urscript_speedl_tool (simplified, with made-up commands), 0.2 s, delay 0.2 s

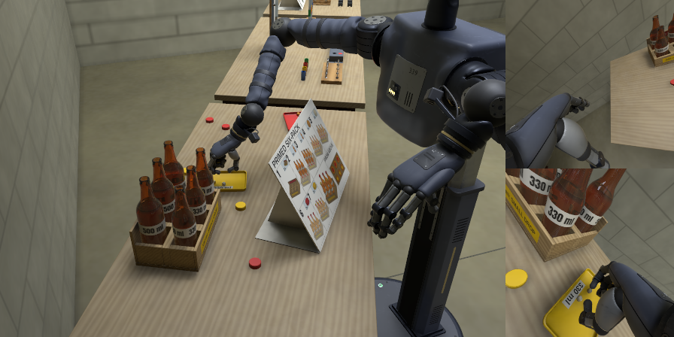R -111 853 1291, 1 100 0, -97 1 -23, 11, tips 18 28 106, 17 66 108, 6 44 74, -10 40 66, -22 39 59. L 249 503 626, 0 100 0, 94 0 34, 96, tips 15 12 123, 21 -106 124, 4 -106 125, -13 -107 122, -28 -104 102. Base. Camera 903, -1 54 84, 100 2 0

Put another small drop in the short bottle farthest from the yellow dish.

right: speedl(in_tool([-0.005, 0.000, 0.092, 0.00, 0.00, 0.00]), a=5)
right: rq_move(223)
right: set_thumb([0.000, 0.000, 0.000])
right: set_index([0.000, 0.000, 0.000])
right: set_middle([0.000, 0.000, 0.000])
right: set_ring([0.000, 0.000, 0.000])
right: set_little([0.000, 0.000, 0.000])
left: speedl(in_tool([0.000, 0.000, 0.000, 0.00, 0.00, 0.00]), a=5)
left: rq_move(0)
left: set_thumb([0.000, 0.000, 0.000])
left: set_index([0.000, 0.000, 0.000])
left: set_middle([0.000, 0.000, 0.000])
left: set_ring([0.000, 0.000, 0.000])
left: set_little([0.000, 0.000, 0.000])
set_base([0.000, 0.000, 0.00])
